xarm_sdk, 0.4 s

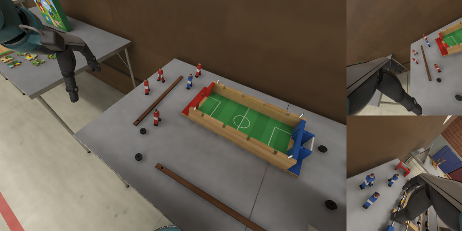R 415 -730 121, 0 0 -100, -44 -90 0, 70, tips 15 4 124, 21 89 126, 4 89 125. L 449 247 317, -3 0 -100, -100 0 3, 96, tips 15 12 123, 21 -106 124, 4 -106 125. Base. Camera 161 9 559, 63 5 -78, 8 -100 0
right.set_servo_cartesian([415.4, -729.9, 120.7, 179.9, 0.1, -26.0])
right.set_gripper_position(623)
right.move_thumb(14.7, 3.7, 124.4)
right.move_index(21.1, 89.0, 125.6)
right.move_middle(3.5, 89.1, 125.5)
left.set_servo_cartesian([449.1, 246.6, 317.4, 178.4, -0.2, -90.0])
left.set_gripper_position(850)
left.move_thumb(15.2, 12.0, 123.1)
left.move_index(21.2, -105.7, 124.2)
left.move_middle(4.1, -106.2, 125.3)
base.move(0.0, 0.0, 0.0)

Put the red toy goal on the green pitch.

right.set_servo_cartesian([414.3, -731.5, 119.7, 180.1, 0.1, -26.0])
right.move_thumb(14.9, 3.6, 124.4)
right.move_index(21.0, 88.9, 125.4)
right.move_middle(3.6, 89.4, 125.5)
left.set_servo_cartesian([447.6, 244.5, 318.7, 178.5, 0.0, -90.0])
base.move(-40.8, -56.8, 2.1)
